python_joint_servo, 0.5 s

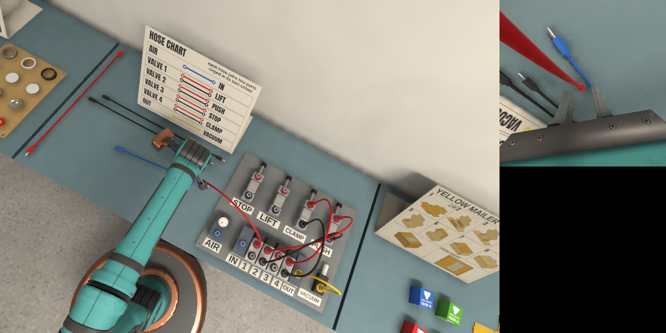R joints -21 -9 117 13 70 -76, 511 224 39, -4 21 -98, -100 -5 4, 33. Base. Camera 369 -26 961, 33 9 -94, 68 -72 17
arm.servo_j([-0.367, -0.151, 2.035, 0.230, 1.229, -1.324])
arm.gripper.move(0.033)
base.move(0.000, 0.000, 0.000)

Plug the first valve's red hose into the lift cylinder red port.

arm.servo_j([-0.362, -0.149, 2.050, 0.229, 1.213, -1.332])
